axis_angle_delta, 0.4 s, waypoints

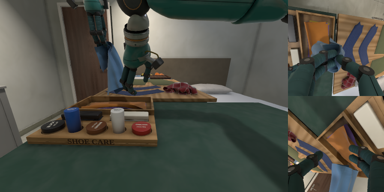R 576 18 926, 58 0 -82, -62 65 -44, 55, tips 0 -37 146, 12 35 147, -12 36 147. L 654 160 1076, 37 0 -93, 93 0 37, 0, tips 0 9 145, 12 -6 146, -12 -6 145. Base. Head 0 15. Camera 193 0 985, 97 0 -26, 0 -100 0

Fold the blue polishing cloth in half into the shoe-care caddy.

right position: 0.0 0.0 0.0; gripper: 5.5; thumb: 0.0 0.0 0.0; index: 0.0 0.0 0.0; middle: 0.0 0.0 0.0
left position: 0.0 0.0 0.0; thumb: 0.0 -0.2 -0.1; index: 0.0 0.0 0.0; middle: 0.0 0.2 -0.1
base: 0.0 0.0 0.0
